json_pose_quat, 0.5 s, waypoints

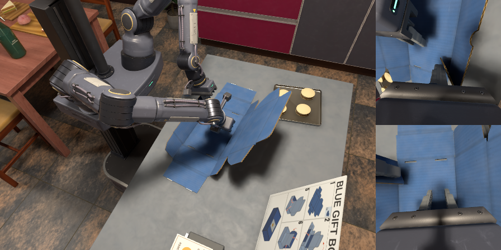R 552 25 868, 0 43 -90, 100 1 0, 31. L 463 81 899, 37 -1 -93, -93 1 -37, 0. Base. Camera 830 -576 1759, -37 48 -79, 86 50 -10
{"right": {"position": [0.552, 0.025, 0.868], "rotation": [0.156, -0.686, -0.693, -0.158], "gripper": 0.031}, "left": {"position": [0.463, 0.081, 0.899], "rotation": [0.133, -0.690, 0.699, -0.135], "gripper": 0.000}, "base": [0.000, 0.000, 0.000]}

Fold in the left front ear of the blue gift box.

{"right": {"position": [0.549, 0.023, 0.856], "rotation": [0.154, -0.686, -0.695, -0.151], "gripper": 0.030}, "left": {"position": [0.516, 0.119, 0.896], "rotation": [-0.015, -0.695, 0.703, -0.147]}}
